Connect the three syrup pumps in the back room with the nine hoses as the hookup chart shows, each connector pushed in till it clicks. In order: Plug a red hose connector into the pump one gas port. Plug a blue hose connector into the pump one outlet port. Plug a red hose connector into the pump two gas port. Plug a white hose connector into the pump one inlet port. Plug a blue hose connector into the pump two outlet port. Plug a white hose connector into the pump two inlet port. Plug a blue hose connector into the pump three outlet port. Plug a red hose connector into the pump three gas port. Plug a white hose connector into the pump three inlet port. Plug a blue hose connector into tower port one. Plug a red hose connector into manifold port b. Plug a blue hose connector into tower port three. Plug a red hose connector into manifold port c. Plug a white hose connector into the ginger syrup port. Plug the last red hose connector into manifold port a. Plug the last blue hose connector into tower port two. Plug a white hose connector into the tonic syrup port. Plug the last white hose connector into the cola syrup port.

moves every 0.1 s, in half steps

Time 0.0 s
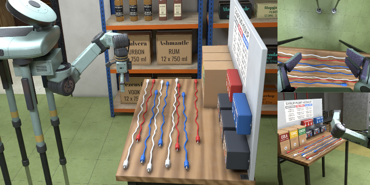C525 R469683673500600500505500600120e435646753

hold
R500494500
R500480500e500482500
R500466500e500464500
R500458500e500456500
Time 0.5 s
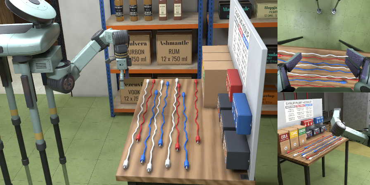C525 R469678673500600500505500600120e435642753

R500464500e500462500
R500476500e500474500
hold
hold
hold
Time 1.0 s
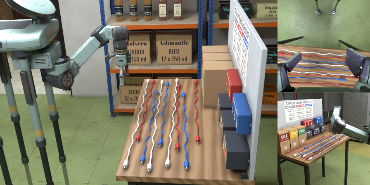C525 R469674673500600500505500600120e435636753

hold
hold
B503497500
B509491500
B517483500
B524476500
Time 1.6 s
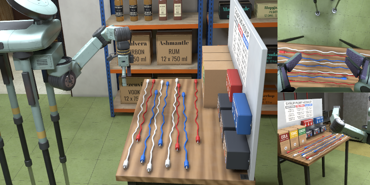C525 R473674668500600500505500600120e438636750

B530470501
B534466501
B537463501
B538461500
B540460500
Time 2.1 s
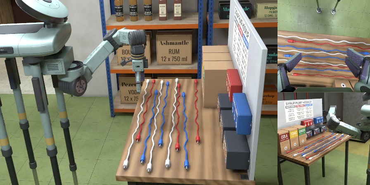C525 R492674648500600500504500600120e456636731

B540460501
B537463501
B534466501
B529471500
B523477500
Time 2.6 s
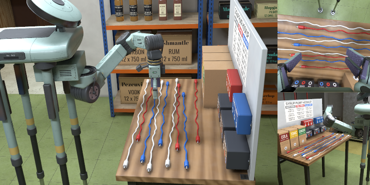C525 R508674630500600500504500600120e474636711

B516484500
B509491500
hold
hold
B500500500
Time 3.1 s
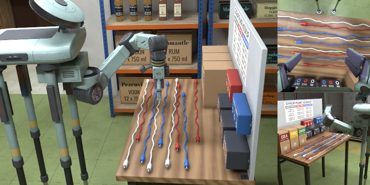C525 R513674625500600500504500600120e479636706

R498500499
R496504495498498504500
R488506492496496507500
R482508486494496511500e500500500
R477510479491494513500e498498499
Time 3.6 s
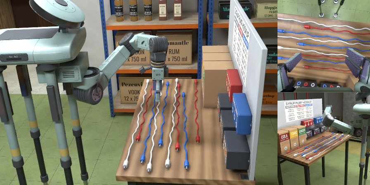C525 R510675623495600497502503600120e479637706

R472510476489490517500e499502502
R465510473488488523500e502504501
R457510466486484527500e502504501
R452508462486482531500e502504501
R447502459484480535500e501506503
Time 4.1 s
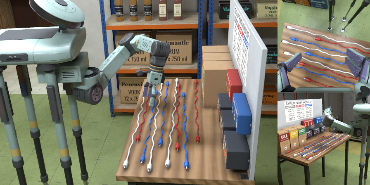C525 R499678614472594483485513598120e479637706

R444496455483476541500e503508504
R442488452484470548500e503508504
R442480447486468553500e503508504
R445470445487464556500e504512502
R449460442490462562500e503510504
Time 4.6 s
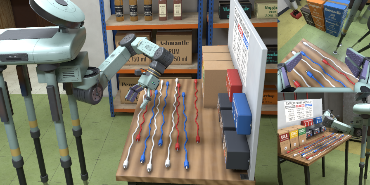C525 R485674602445574462455512588120e480638706

R459450440492458568500e503512504
R472442441495456574500e502512505
R487436442498456578500e500510504
R503432438504450588500e497508505
R518432435514446595500e495504506
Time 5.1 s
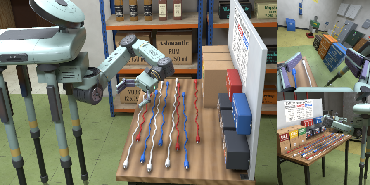C525 R479656584431523431429461558120e480640706

R532440433524442602500e490498506
R543456434532442609500
R551476441536444613500
R558498449539448617500
R563520461539448620500e481486506
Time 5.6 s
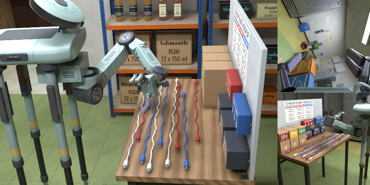C525 R492649567467496406491401507120e477636707

R566540473539448620500e478486507
R567556483537446620500e481486506
R570566491534442621500e486488502
R567560501528442611500e492494503
R563550508524442602500
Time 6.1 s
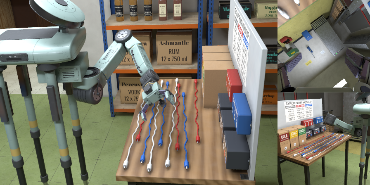C525 R510664564513517402585447502120e473632707

R553538511518446586500
R544532516520448575500e515518501
R535532523521454565500e517516498
R526534527523462550500e518510491
R522536527529472535500e524510488
